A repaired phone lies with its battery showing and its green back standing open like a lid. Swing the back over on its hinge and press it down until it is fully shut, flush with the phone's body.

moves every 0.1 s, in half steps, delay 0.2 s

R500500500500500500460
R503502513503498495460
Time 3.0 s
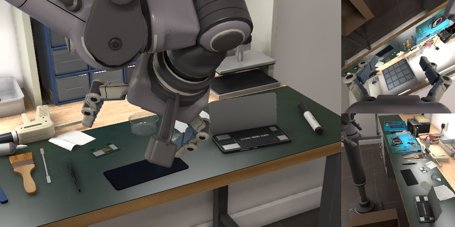C526 R489569392460577550410458492106

R511506532508496484460
R513510545513494474460
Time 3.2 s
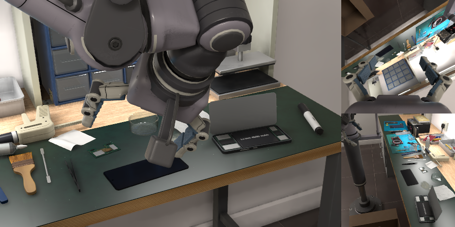C526 R489569392460577549410458492106

R516512551516492469460
R517512556517492467500
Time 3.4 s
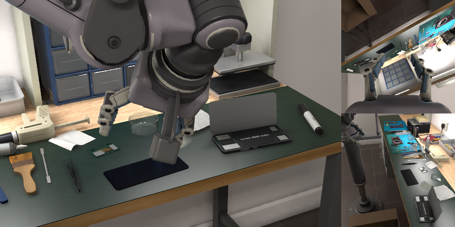C526 R491570396465578552407466489057

R517510556515490465500
R517510554513490464500
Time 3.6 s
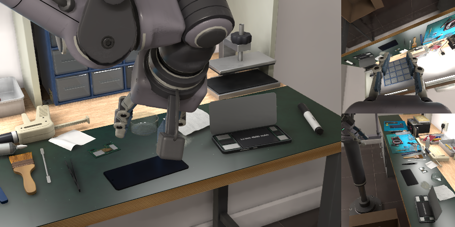C526 R493572402473579555404478484034

R517510554513490464500
R517508554512490462500
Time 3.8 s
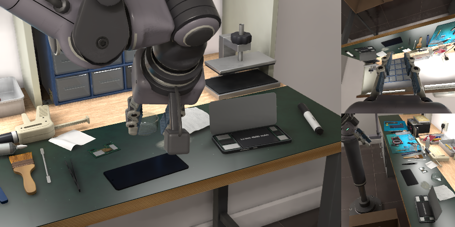C526 R494572407479579558403488481032

R517508554509490463500
R517508554507488463500
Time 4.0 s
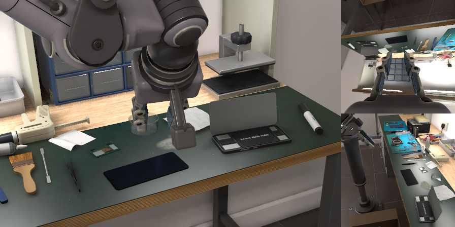C526 R496574414489578561403505476032

R517508554505488462500
R516508551503488464500
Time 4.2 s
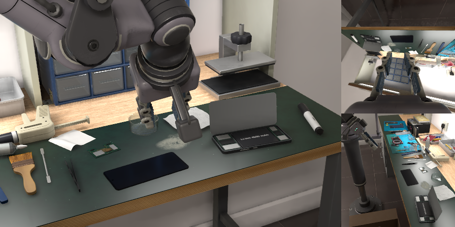C526 R498574419495578563405516473032

R518508552501488463500
R518508552499488463500
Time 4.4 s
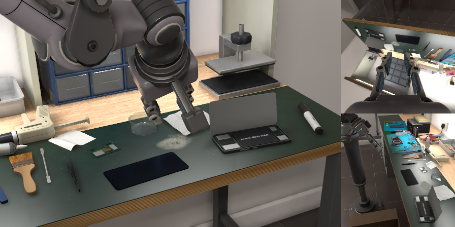C526 R500576426505576565411533468032

R517508554497488462500
R517508554495488464500
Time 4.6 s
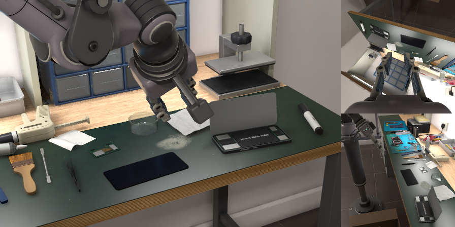C526 R502576432513575565418545464032

R517508554493488463500
R518508552490488465500
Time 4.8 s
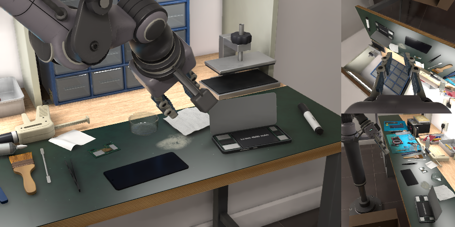C526 R504577438520574565427555460032

R516508551488488466500
R515508553486486466500
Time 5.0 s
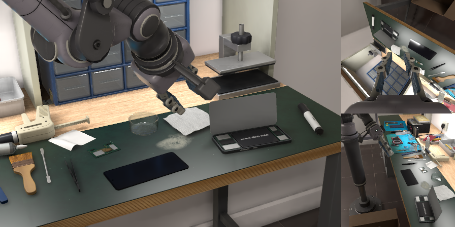C526 R506578444527572563437563454032

R518508552486486466500
R518508552484488467500
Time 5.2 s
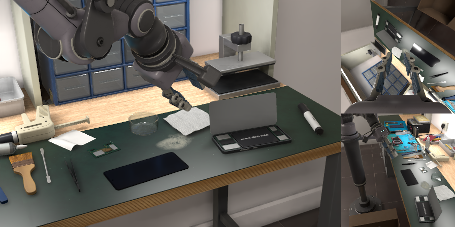C526 R507579450534572561448568448032

R517508554481488468500
R515508553481488470500
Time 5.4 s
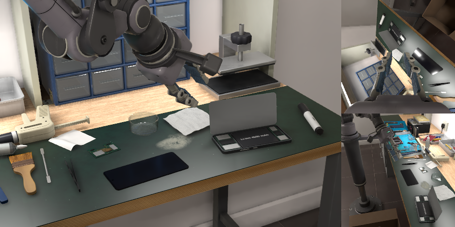C526 R510580455540570559460571442032

R516510551478486472500
R518510552476486471500
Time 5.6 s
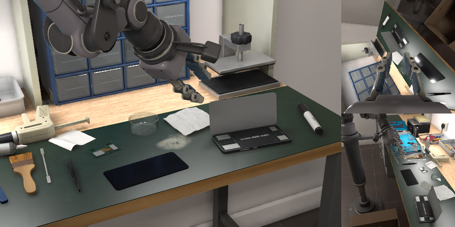C526 R511581460544570557469571437032

R518510552476488473500
R515510553473488475500
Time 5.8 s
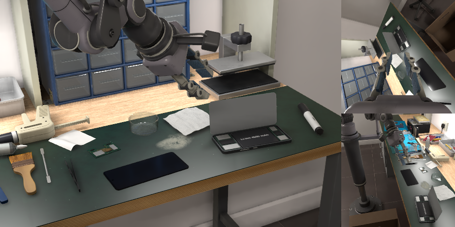C526 R513582467550569552482567428032

R516510551473488475500
R516510551473488477500
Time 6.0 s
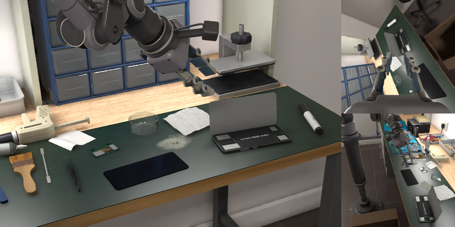C526 R515583473554569548492561421032

R516512551470488478500
R515514553468488480500
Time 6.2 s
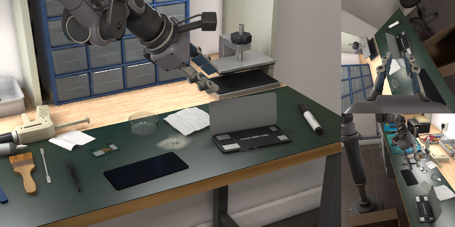C526 R517584478559568544501553415032

R516514551468488480500
R516516551468488481500
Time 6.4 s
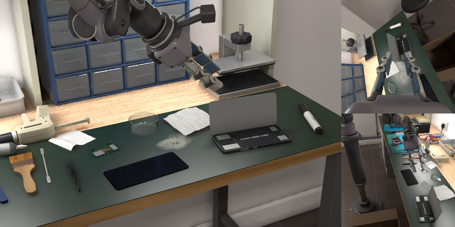C526 R518585484562568538509542410032

R516516551467488483500
R514518551467488485500
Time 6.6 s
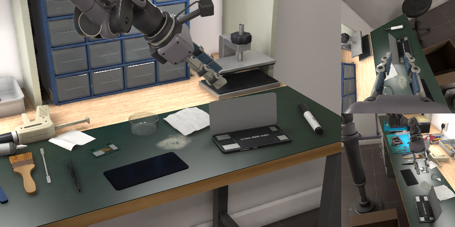C526 R520587490566568533516530406032

R514522549466488487500
R513524545468490490500
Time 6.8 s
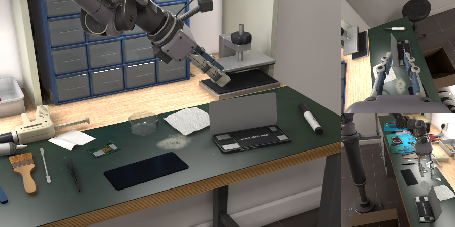C526 R522589495569568527521517404032

R512524542471492491500
R508520533479492493500
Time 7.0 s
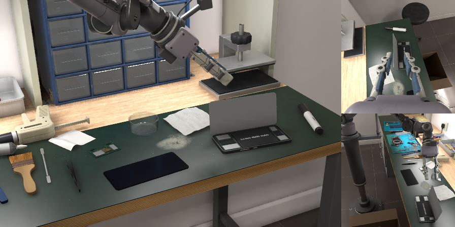C526 R523591501571568521526503403032

R505516520486496497500
R504510509
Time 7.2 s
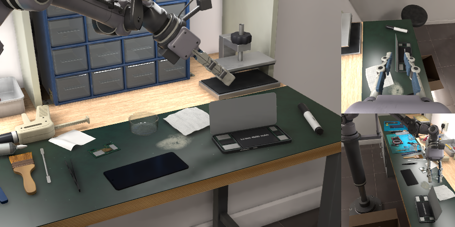C526 R524594505572567516528492404032

hold
hold
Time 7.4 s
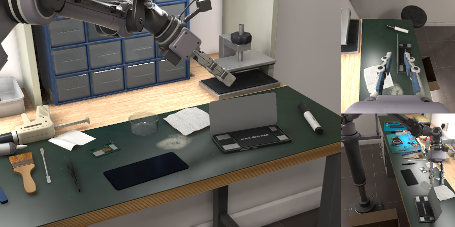C526 R525595507573567514529488405032

R500502500
R501514504
R504530509500498500500
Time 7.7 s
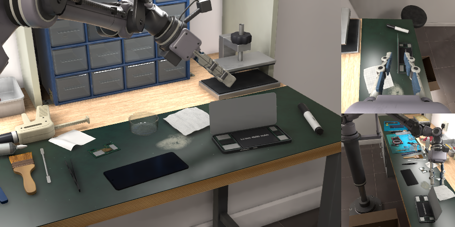C526 R525595507573567514529488405032

R514542510
R525544506500500500492
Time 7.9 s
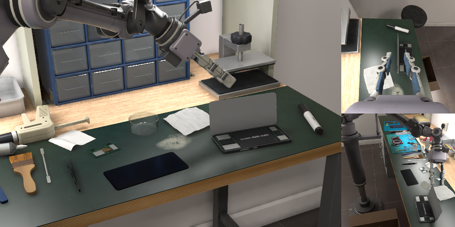C526 R525597507573567514529488405032

R528540503
R522532503500500500487
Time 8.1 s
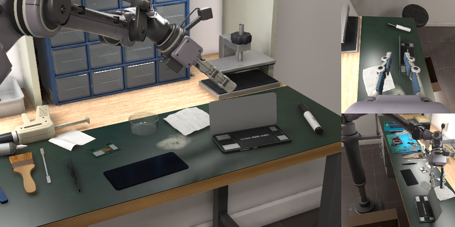C526 R526601508572567515530488405032

R516522504
R512514503500500500483
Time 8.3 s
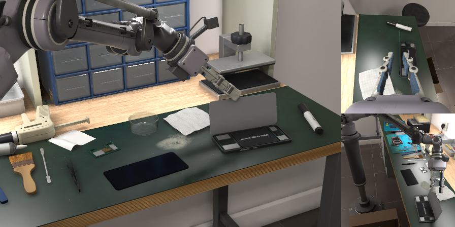C526 R530605509573567514530488405024

R508510502
R504504501502500500500
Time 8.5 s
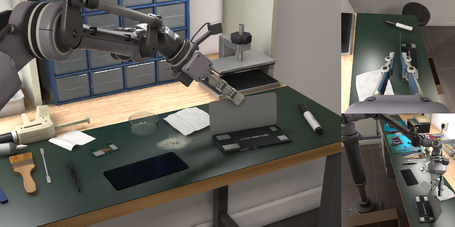C526 R531608509573567515530488405017

R501506496507500504500
R504506491513500505500
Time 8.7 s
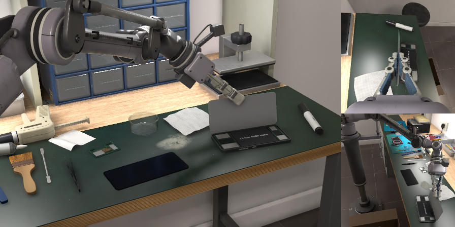C526 R532608509573567514530488405001

R506506485523500508500
R507506479528500511500
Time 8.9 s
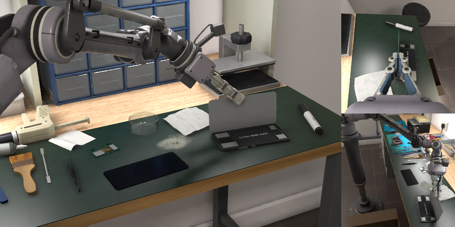C526 R533608509573567516530490405001

R508506475532500512500
R508508475532500512500
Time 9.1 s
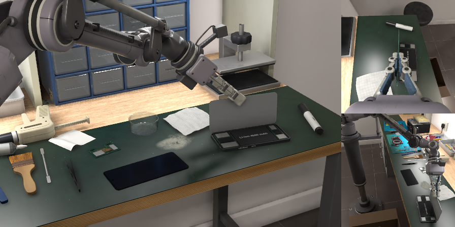C526 R533608507571567521530498405001

R508510475530500512500
R506512477530500512526
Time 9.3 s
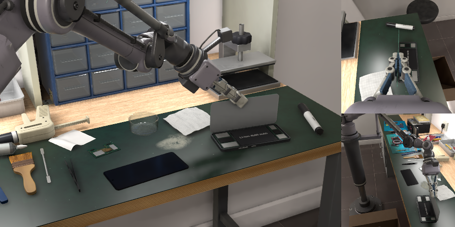C526 R534608506569567527530507405000

R506514477532500512500
R508512475532500512500
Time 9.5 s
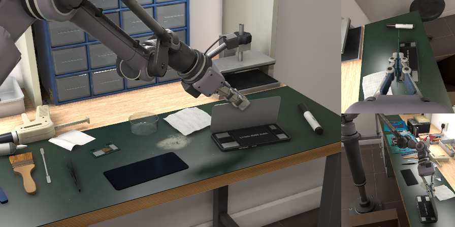C526 R534609503567566536530520407000

R507510473529500509500
R507512473523500508500
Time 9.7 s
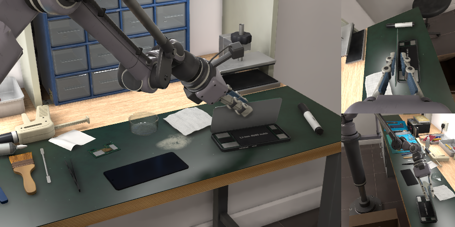C526 R535611500563563545529535411024

R509514473509500504500
R509516473494500499500
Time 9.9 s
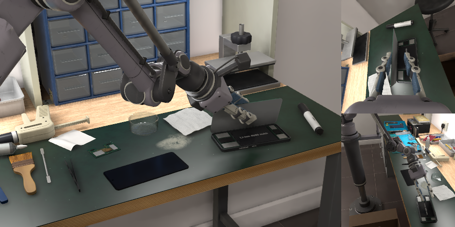C526 R536611498561561551527544414032

R508518477483500496500
R507520479473500491500
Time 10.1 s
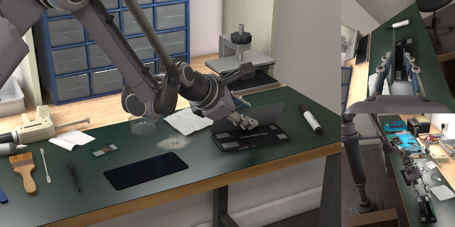C526 R537613494560558555526551418032

R504522483468500490500
R503524488466500489500
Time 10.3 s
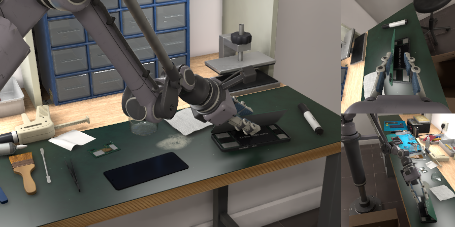C526 R538615492561560552527545415032

R501524494466500489500
R500520498466500489500
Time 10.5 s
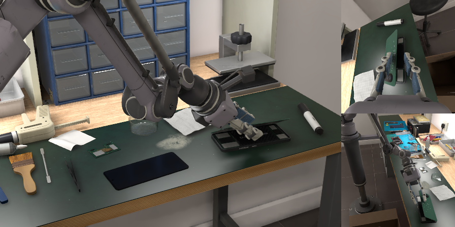C526 R539618490563564544529534410032

R500516502471500491500
R500514502479500493500
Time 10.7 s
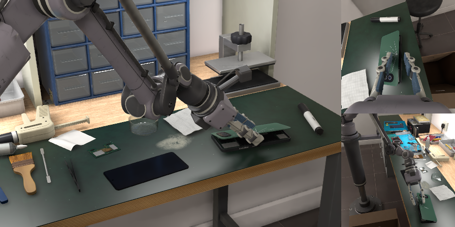C526 R539620489566566536530521407032

R500514502488500497500
R500514500
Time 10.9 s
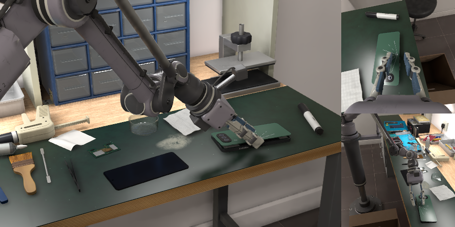C526 R539622489568567528531509405032

R500514500
hold
